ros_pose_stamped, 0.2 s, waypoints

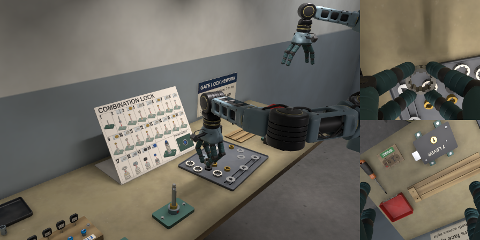R 471 -198 379, 0 0 -100, 44 90 0, 112, tips 19 -66 131, 19 66 131, -19 66 131, -19 -66 131. L 448 427 113, 0 -1 -100, 100 -8 0, 12, tips 19 14 130, 19 -14 130, -19 -12 130, -19 14 130. Base. Camera -143 1153 660, 66 -64 -39, -69 -72 2
right_pose: {position: {x: 0.4712, y: -0.1985, z: 0.3789}, orientation: {x: -0.229, y: -0.974, z: 0.001, w: 0.001}}
right_gripper: {position: 0.1117}
right_thumb: {thumb_x: 0.0186, thumb_y: -0.0659, thumb_z: 0.1312}
right_index: {index_x: 0.0186, index_y: 0.0657, index_z: 0.1312}
right_middle: {middle_x: -0.0186, middle_y: 0.0657, middle_z: 0.1312}
right_ring: {ring_x: -0.0186, ring_y: -0.0657, ring_z: 0.1312}
left_pose: {position: {x: 0.4477, y: 0.4271, z: 0.1131}, orientation: {x: 0.734, y: 0.679, z: -0.003, w: 0.005}}
left_gripper: {position: 0.0119}
left_thumb: {thumb_x: 0.0195, thumb_y: 0.0144, thumb_z: 0.1298}
left_index: {index_x: 0.0186, index_y: -0.0137, index_z: 0.1299}
left_middle: {middle_x: -0.0186, middle_y: -0.0119, middle_z: 0.1297}
left_ring: {ring_x: -0.0186, ring_y: 0.0136, ring_z: 0.1302}
base: {forward: 0.0000, left: 0.0000, turn_left: 0.000}

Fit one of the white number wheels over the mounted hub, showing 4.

right_pose: {position: {x: 0.4712, y: -0.1984, z: 0.3789}, orientation: {x: -0.229, y: -0.974, z: 0.001, w: 0.001}}
left_pose: {position: {x: 0.4334, y: 0.5045, z: 0.1351}, orientation: {x: 0.763, y: 0.647, z: -0.004, w: 0.000}}
left_gripper: {position: 0.0000}
left_thumb: {thumb_x: 0.0189, thumb_y: 0.0086, thumb_z: 0.1279}
left_index: {index_x: 0.0186, index_y: -0.0033, index_z: 0.1257}
left_middle: {middle_x: -0.0186, middle_y: -0.0024, middle_z: 0.1260}
left_ring: {ring_x: -0.0186, ring_y: 0.0022, ring_z: 0.1259}
